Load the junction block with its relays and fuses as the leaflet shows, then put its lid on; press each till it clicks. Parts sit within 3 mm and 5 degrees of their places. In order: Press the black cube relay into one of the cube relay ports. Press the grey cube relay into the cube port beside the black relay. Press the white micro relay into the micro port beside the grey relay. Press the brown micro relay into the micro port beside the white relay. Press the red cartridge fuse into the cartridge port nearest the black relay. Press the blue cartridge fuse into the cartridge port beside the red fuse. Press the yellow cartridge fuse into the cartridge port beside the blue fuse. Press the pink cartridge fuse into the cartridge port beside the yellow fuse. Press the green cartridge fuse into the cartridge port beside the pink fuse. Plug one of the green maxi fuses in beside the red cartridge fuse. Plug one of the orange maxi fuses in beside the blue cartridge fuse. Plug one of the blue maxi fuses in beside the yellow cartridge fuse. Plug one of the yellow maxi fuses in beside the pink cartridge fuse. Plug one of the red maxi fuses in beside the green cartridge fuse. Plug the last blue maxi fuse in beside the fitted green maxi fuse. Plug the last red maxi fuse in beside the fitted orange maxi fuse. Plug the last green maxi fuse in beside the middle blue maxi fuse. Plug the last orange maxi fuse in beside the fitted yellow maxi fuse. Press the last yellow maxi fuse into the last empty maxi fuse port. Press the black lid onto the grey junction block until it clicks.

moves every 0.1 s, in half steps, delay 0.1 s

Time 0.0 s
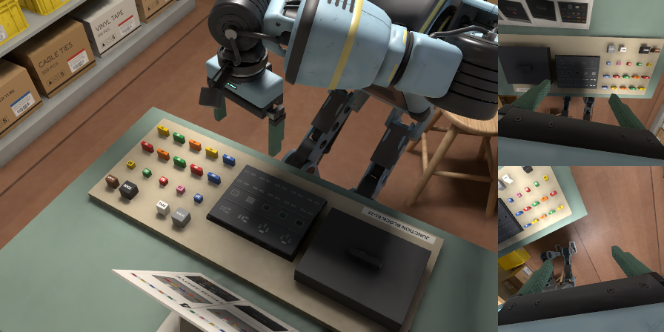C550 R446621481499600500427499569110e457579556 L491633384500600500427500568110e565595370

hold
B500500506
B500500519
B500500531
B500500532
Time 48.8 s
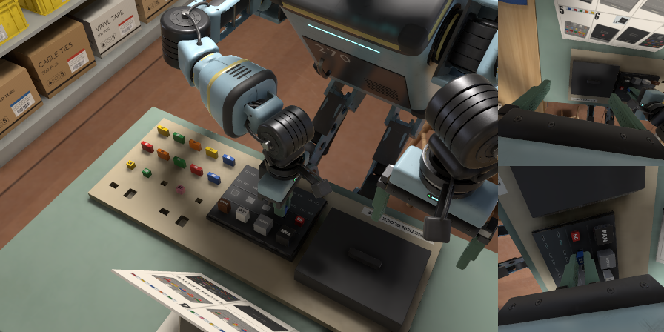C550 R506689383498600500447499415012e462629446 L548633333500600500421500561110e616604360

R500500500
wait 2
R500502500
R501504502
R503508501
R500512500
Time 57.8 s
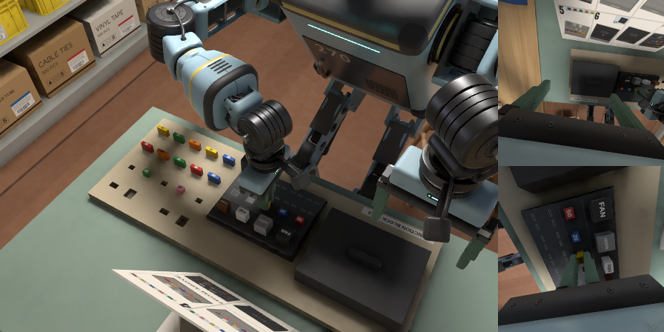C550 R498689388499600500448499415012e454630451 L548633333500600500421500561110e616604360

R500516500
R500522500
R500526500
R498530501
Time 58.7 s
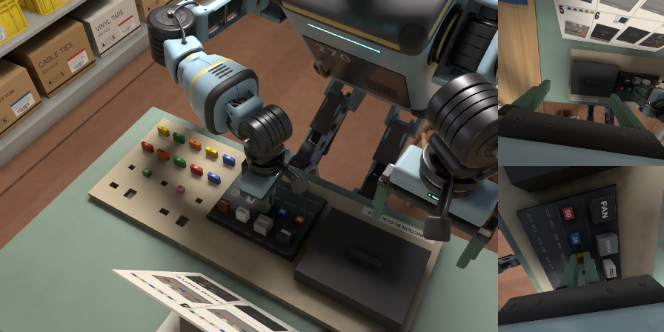C550 R498692388499600500448499415014e454632451 L548633333500600500421500561110e616604360

Re502492499
hold
R500496500
R498482501
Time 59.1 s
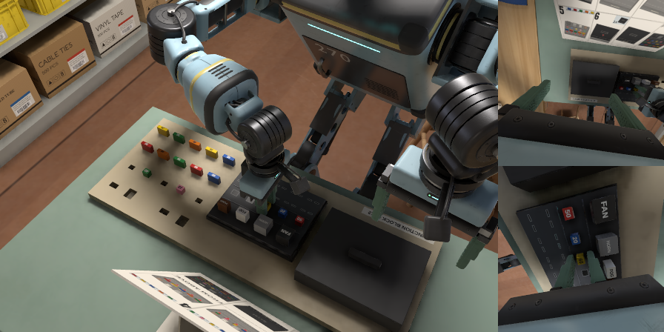C550 R498692388499600500448500415024e454630451 L548633333500600500421500561110e616604360

R498466501
R490460503498500501500
R477464508
R456478515
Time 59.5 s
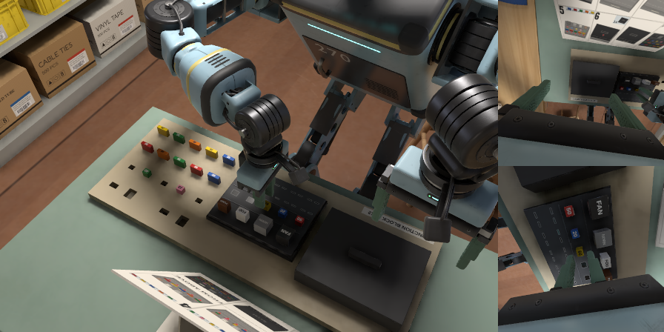C550 R495684389499600499448499415024e452627453 L548633333500600500421500561110e616604360

R434494521
R411500529e450500551
R393502534e445498563
R386508538e450502560
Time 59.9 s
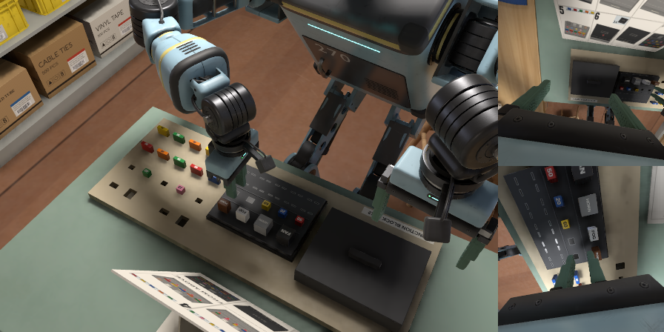C550 R477683395499600499448499415024e442626464 L548633333500600500421500561110e616604360

R390514536503500501500
R408520531
R426524523
R449524516
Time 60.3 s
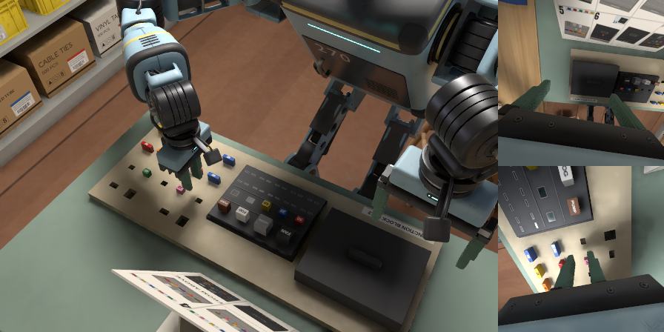C550 R456687402499600501448500415024e434629475 L548633333500600500421500561110e616604360

R471524509
R488520504
R496514500
hold
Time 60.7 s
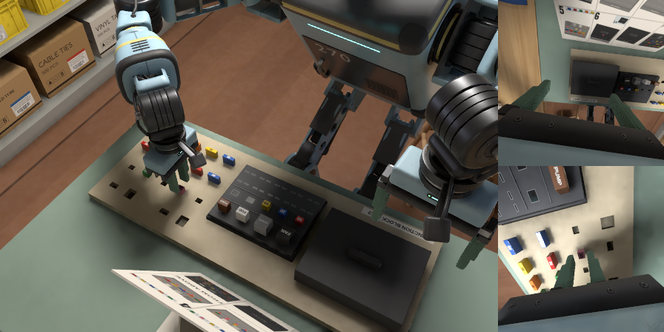C550 R452692403499600501448500415024e433632477 L548633333500600500421500561110e616604360

R500502500
hold
hold
R500512500
R500522500500498500494e500504500
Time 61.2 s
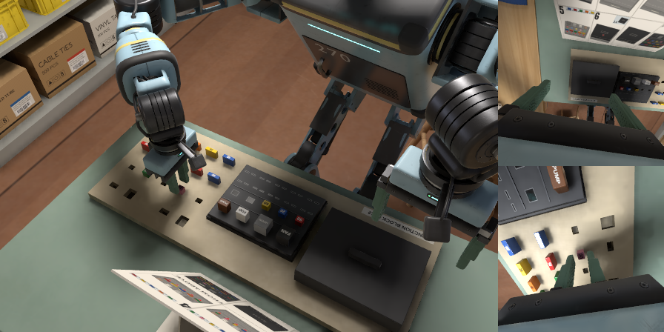C550 R452692403499600501448500415024e433632477 L548633333500600500421500561110e616604360

R500522500
R500512500
R500506500
hold
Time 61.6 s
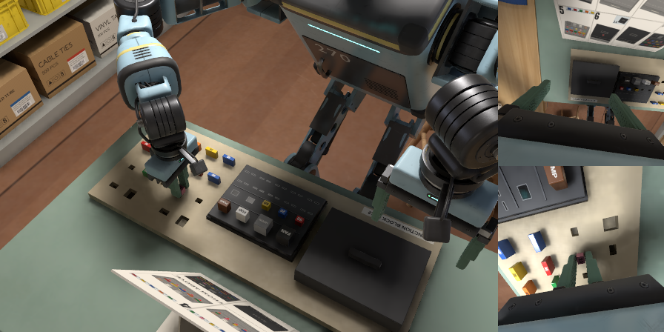C550 R452696403499600501448500414018e433633477 L548633333500600500421500561110e616604360

R500502500500500500482
hold
hold
hold
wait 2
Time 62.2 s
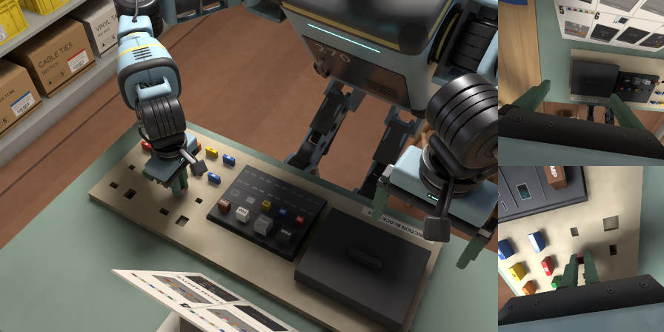C550 R452696403499600501448500414012e433633477 L548633333500600500421500561110e616604360

R500490500
R500478500
R500466500
R502460499
R508460498
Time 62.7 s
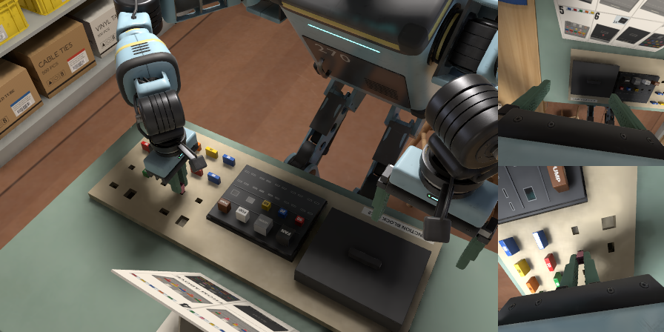C550 R452691403499600501448500414012e433630477 L548633333500600500421500561110e616604360

R520466494
R538468491
R556470486e517480473
R574476481e525478462
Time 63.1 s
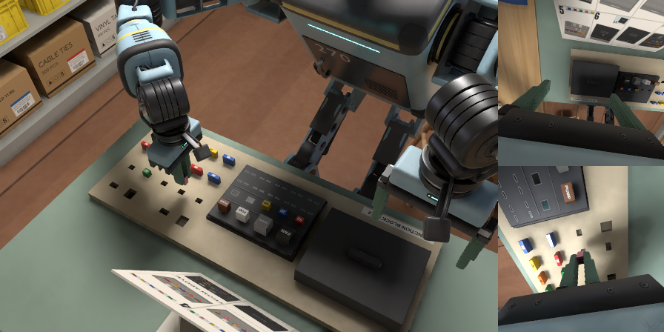C550 R458683402499600500448500414012e435627474 L548633333500600500421500561110e616604360

R587484476e532484454
R593500475500502500500
R590514477
R578522481
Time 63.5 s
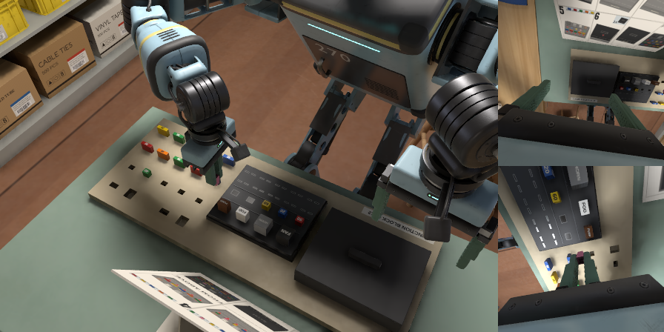C550 R477681397498600501447500415012e443625463 L548633333500600500421500561110e616604360

R561522483
R539522488
R524522494
R510518497
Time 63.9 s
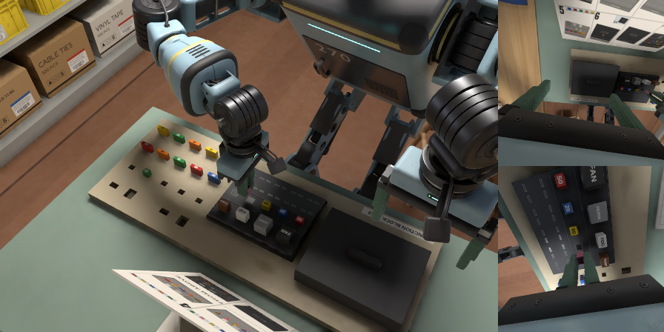C550 R489686393499600500447500415012e448628457 L548633333500600500421500561110e616604360

R502514499
R500508500
hold
hold
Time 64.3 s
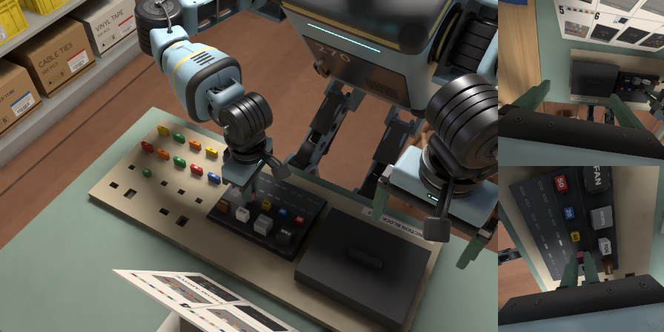C550 R490688393499600500447499415012e448629457 L548633333500600500421500561110e616604360

R500504500e500496500
R501506502e500494500
R501508502
R500510500
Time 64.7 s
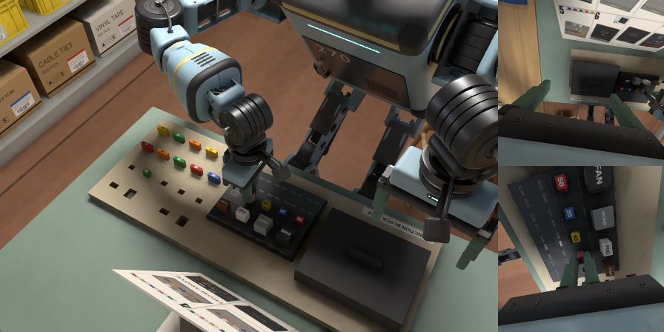C550 R490689393498600500447499415012e448629457 L548633333500600500421500561110e616604360

R500518500
R500522500
R500526500
R500530500
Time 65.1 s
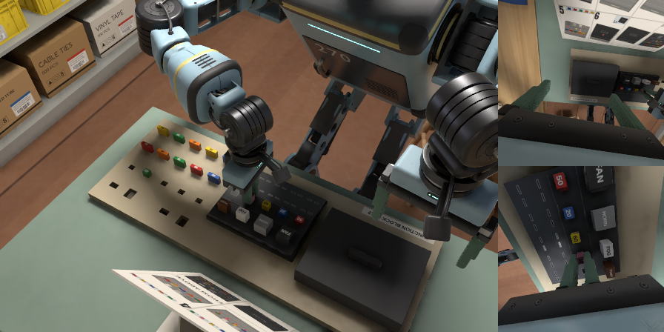C550 R490691393498600500447499415012e448630457 L548633333500600500421500561110e616604360

hold
hold
R500512500
R500504500500500500512
hold
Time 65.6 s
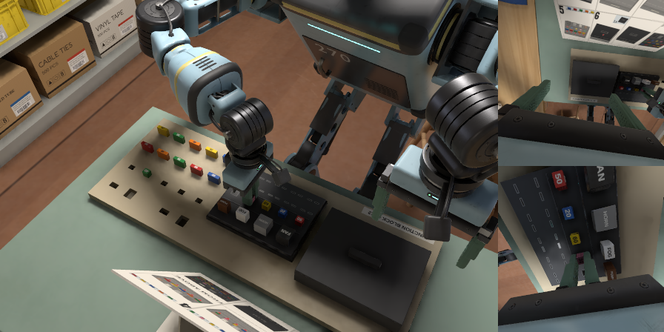C550 R490692393498600500448499415012e448630457 L548633333500600500421500561110e616604360

R500502500
hold
R500496500
R500482500
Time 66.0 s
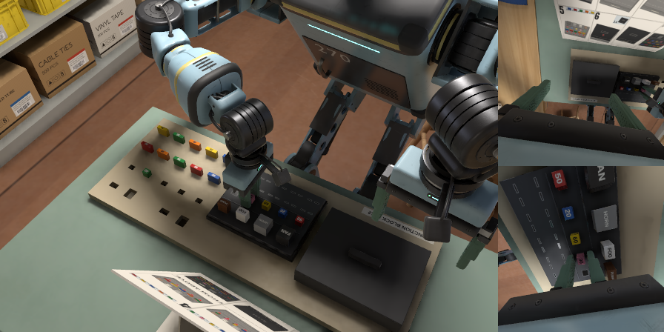C550 R490692393498600500448499415024e448631457 L548633333500600500421500561110e616604360

R498470501
R489478506
R478496509
R454504515
